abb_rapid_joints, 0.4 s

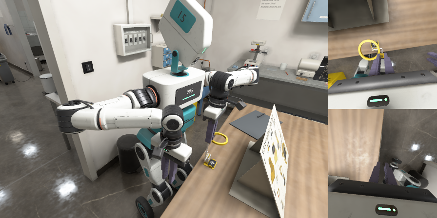R joints 138 74 -124 123 -73 94 124, 349 -334 129, 0 0 -100, -98 -20 0, 18. L joints 110 -5 -82 83 -71 98 102, 358 -101 187, 0 0 -100, 20 -98 0, 13. Torso joints 347. Base. Camera 612 -618 640, -63 60 -50, 68 74 3
T_ROB_R: MoveAbsJ [138.2,73.6,-124.3,122.6,-72.8,94.2,124.1], vmax, fine, tool0;
T_ROB_R: g_MoveTo 17.8;
T_ROB_L: MoveAbsJ [109.7,-4.7,-82.4,82.7,-71.3,97.9,101.8], vmax, fine, tool0;
T_ROB_L: g_MoveTo 13.1;
Set_torso [347.3];
Set_base [0.0,0.0,0.0];

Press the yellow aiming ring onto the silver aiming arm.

T_ROB_L: MoveAbsJ [108.7,-4.5,-83.3,84.0,-72.0,96.8,102.4], vmax, fine, tool0;
T_ROB_L: g_MoveTo 0.0;
